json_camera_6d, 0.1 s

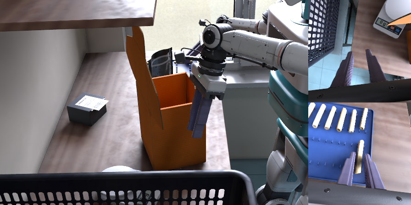R 155 -209 2208, -66 62 42, 3 -54 84, 21. L 108 72 1201, -19 90 39, -24 -43 87, 30. Base. Camera 1045, -6 -84 -54
{"right": {"position": [0.155, -0.209, 2.208], "rotation": [-0.749, -0.567, -0.342, 0.027, -0.542, 0.840], "gripper": 0.021}, "left": {"position": [0.108, 0.072, 1.201], "rotation": [-0.952, -0.068, -0.297, -0.241, -0.430, 0.870], "gripper": 0.030}, "base": [0.000, 0.000, 0.000]}

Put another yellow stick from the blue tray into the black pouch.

{"right": {"position": [0.156, -0.209, 2.208], "rotation": [-0.750, -0.566, -0.341, 0.027, -0.542, 0.840], "gripper": 0.012}, "left": {"position": [0.108, 0.072, 1.201], "rotation": [-0.952, -0.068, -0.298, -0.241, -0.430, 0.870], "gripper": 0.030}, "base": [0.000, 0.000, 0.000]}
